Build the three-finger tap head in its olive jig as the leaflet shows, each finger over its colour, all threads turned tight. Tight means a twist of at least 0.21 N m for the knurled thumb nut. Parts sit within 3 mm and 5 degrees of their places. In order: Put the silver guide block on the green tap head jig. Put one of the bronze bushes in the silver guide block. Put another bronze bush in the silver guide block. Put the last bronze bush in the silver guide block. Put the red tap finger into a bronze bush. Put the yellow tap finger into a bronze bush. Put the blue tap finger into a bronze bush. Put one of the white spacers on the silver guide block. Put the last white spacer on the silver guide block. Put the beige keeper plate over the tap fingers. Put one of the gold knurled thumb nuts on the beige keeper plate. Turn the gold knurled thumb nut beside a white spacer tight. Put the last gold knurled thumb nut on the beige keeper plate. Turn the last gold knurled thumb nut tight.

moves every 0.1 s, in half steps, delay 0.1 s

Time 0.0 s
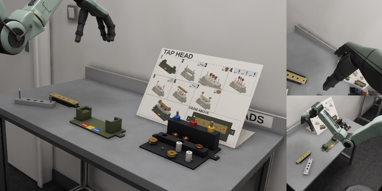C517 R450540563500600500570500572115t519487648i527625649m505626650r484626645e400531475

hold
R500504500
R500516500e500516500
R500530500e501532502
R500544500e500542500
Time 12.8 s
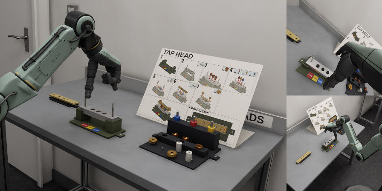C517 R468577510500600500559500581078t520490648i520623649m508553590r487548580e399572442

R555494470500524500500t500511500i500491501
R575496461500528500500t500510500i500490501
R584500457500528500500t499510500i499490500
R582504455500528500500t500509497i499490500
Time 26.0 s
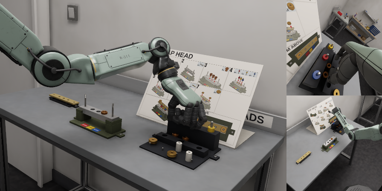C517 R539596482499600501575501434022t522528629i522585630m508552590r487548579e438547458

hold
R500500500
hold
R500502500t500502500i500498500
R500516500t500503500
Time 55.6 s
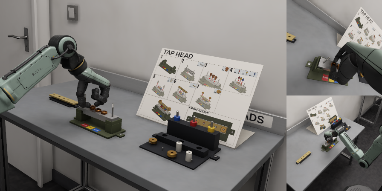C517 R459597516500600500580500560008t523536629i524572631m508554576r487552567e386576436

R500502500
hold
hold
Rt500508496i501492496
R500500500t500503499i500497499
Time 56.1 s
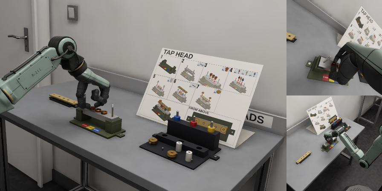C517 R459597516500600500580500560008t523536629i524572631m508554576r487552567e386576436

Rt500499500i500501500
R500498500
R500486500t500498500
R500468500t500497500i499505500m500499504r500498503
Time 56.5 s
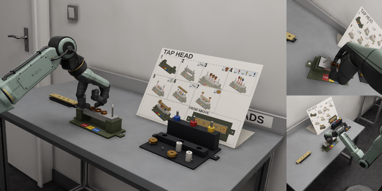C517 R459597516500600500580500560008t522536629i524573631m508554576r487552567e386576436

R504450499t500494500i499508500m500499507r500497507
R509440498t500492502i499510500m500500507r500497508
R510442497t500491501i499510499m500500507r500499507
R510448497t500493500i499508499m500500506r500500505
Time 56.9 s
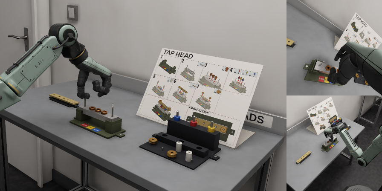C517 R460587516500600500580500560018t522529629i523581631m508553582r487549574e389575439

R509460498t500497499m500499505
R506470498t500500499r500500502
R503484500
hold
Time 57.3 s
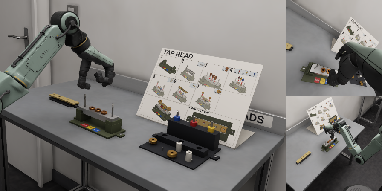C517 R462577515500600500580500560028t522524629i522588630m508552589r487549579e394573444

hold
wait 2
Rt500498504i499504506
Rt500489514i497515516
Rt499476519i497528518
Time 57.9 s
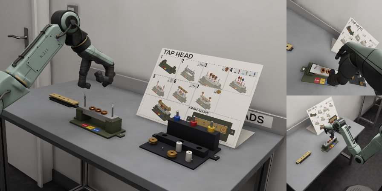C517 R462577515500600500580500560031t522522632i521592635m508552589r487549579e394573444

Rt501469513i499529509
Rt498476504i501517501
Ri501507499
Rt498496499
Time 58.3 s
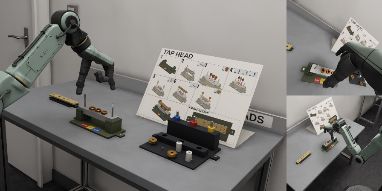C517 R462578515500600500580500560080t521489648i519624648m508552589r487549579e394573444

hold
hold
R520500493502498499500t499506501i500498501
R544502487t499509501i500495502
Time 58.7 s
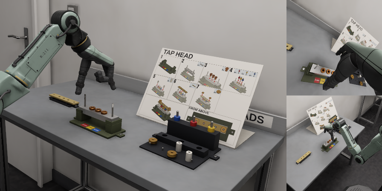C517 R462578515500600500580500560082t520488648i519625648m508552589r487549579e394573444

R567502481500496500500t500511501i500492502
R586502475500494500500t500511500i500490501
R592504473502494499500t500511500i500491500
R592502473502494496500t500510500
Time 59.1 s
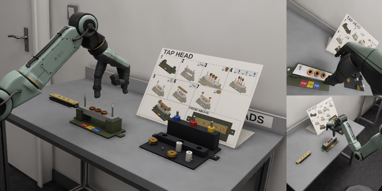C517 R478578510500600500577500563061t520502649i520613651m508552589r487549579e401571445

R592500473502494496500t500510500i500494499
R592502473502494499500t500511500i500492500
R592502473502494499500t500510500i500491500
R592502473502494496500t500509500i500490500
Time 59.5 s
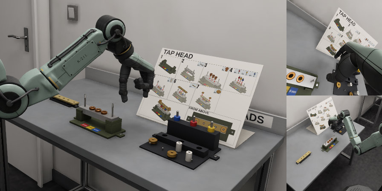C517 R499579504501600501574499567044t520515649i520604650m508552589r487549579e413567445

R593502472502492496500t500508500i500490500
R592502473502492496500t500501500i500489500
R592502473503492497500t500502500i500495500
R590504474503492497500t500502500i500495500
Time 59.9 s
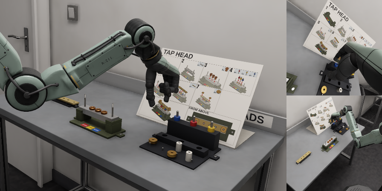C517 R520579498502600503570497571030t520522649i520591650m508552589r487549579e426560444

R588504474502492496500t500504499i500495499
R583506475502492496500t500500499i500498500
R571506480502492496500t500499500
R555506485500492497500t500499500
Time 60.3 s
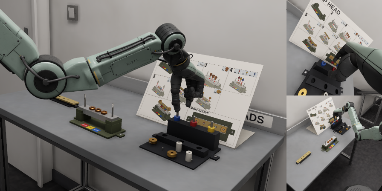C517 R539581492503600504565495576026t519525648i520587650m508552589r487549579e440551442

R538508489500494497500
R523508494502496496500t500501500
R510506497
hold
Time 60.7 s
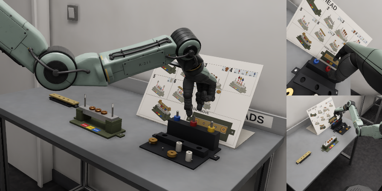C517 R547582490504600505562493578027t519524648i520588650m508552589r487549579e447544441

R498500501500500500500
hold
R498502501i500497500
R498516501t500504501i500494500
R498530501498498501500i500494500
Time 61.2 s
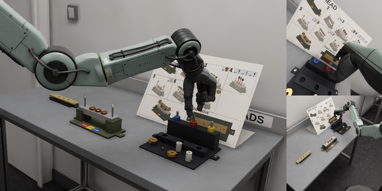C517 R547583490504600505562493578025t519525648i520586650m508552589r487549579e447544441

R500540503t500504500i501493500
R501540502t500506500i501493500
R500532500t500506500i501493500
R500518500t500505500i501494500
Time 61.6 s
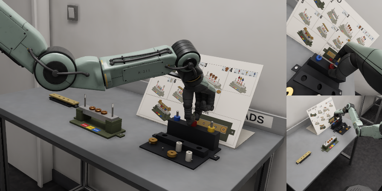C517 R547591491503600505561494579015t520531649i521578651m508552589r487549579e447545441

R500508500t500505500i501494500
Rt500505500i501494500
Rt500501499i500498499
Rt500507498i500492497m500500499r500500499
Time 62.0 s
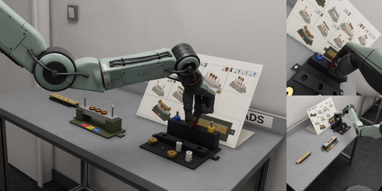C517 R547593491504600505561494579008t520535649i522573651m508552589r487549579e447545441

Rt501513496i502486495m500500496r500500496
Rt502518495i503482494
Rm500500496r500500496
Rm500500496r500500497
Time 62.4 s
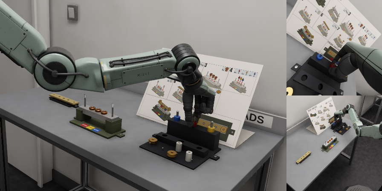C517 R547593491504600505561494579007t520536648i521572650m508552586r487549576e447545441

Rt501516495m500500496r500500497
Rm500500496r500501497
R500498500
R500486500m500500496r500501497
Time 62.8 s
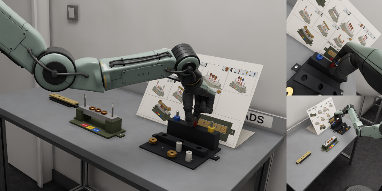C517 R547593491504600505561494579006t519537648i521572650m508552580r487549572e447545441

R500470500
R500446500m500501497r500501497
R496428501
R477422506
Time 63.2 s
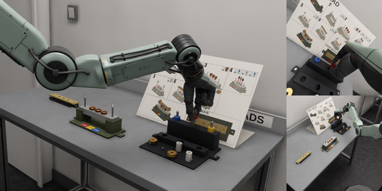C517 R547584491504600505561494579007t519537648i522572650m509553577r487550568e447544441

R455430514
R430450522
R411472527
R402484529500500503500
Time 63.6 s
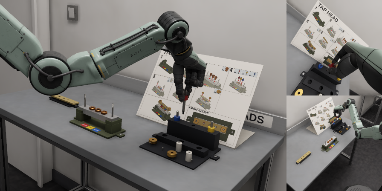C517 R535571494505600505561493579007t519537648i522571650m508553576r487551568e443548442

R401490528t503516495m500501499r500501500
R401496528
R401498531
R401500531
